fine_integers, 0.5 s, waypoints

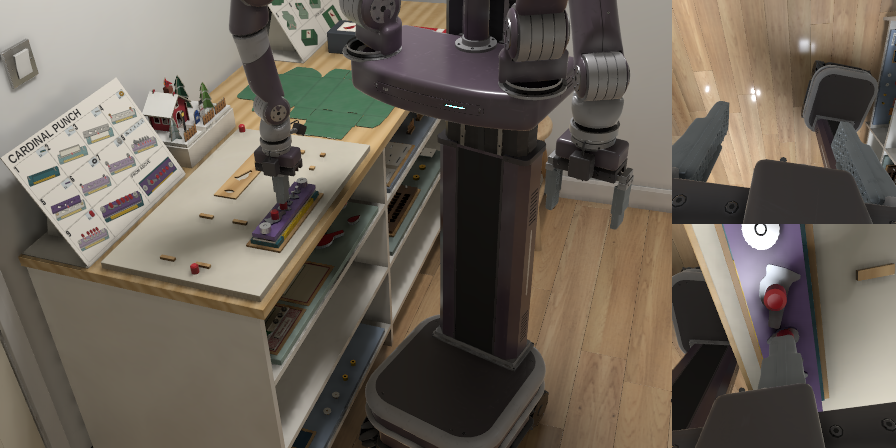R 287 -294 88, 1 0 -100, 25 -97 1, 0. L 362 426 339, 0 0 -100, 0 -100 0, 94. Base. Camera 1393 782 1048, -63 -53 -56, -60 80 -7
28705,-29436,8770,31109,3991,122,0,36242,42593,33907,31390,1,-6,9400,0,0,0

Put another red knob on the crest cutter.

23981,-33284,10653,30865,5797,20,1607,36414,42483,33963,31408,-1,-15,9400,7,5,1
